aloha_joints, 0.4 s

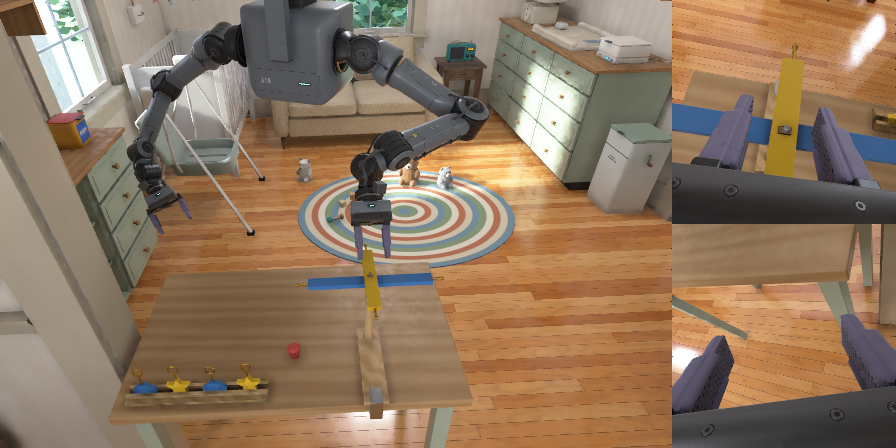R joints -16 62 -17 96 -34 18 -133, 379 -324 104, 41 69 -60, 68 -66 -30, 94. L joints 11 67 -22 119 -39 -61 -69, 529 425 295, 71 32 -63, 41 -91 0, 52. Torso joints 528. Base. Camera 1274 642 937, -75 -31 -58, -37 93 -3
[0.185, 1.161, -0.389, 2.075, -0.689, -1.073, -1.209, 0.56, -0.280, 1.077, -0.305, 1.672, -0.595, 0.314, -2.325, 1.00, 0.528, 0.000, 0.000, 0.000]

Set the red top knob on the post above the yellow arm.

[0.187, 1.160, -0.388, 2.073, -0.689, -1.072, -1.211, 0.56, -0.277, 1.076, -0.306, 1.671, -0.596, 0.313, -2.325, 1.00, 0.528, -0.001, -0.004, 0.095]
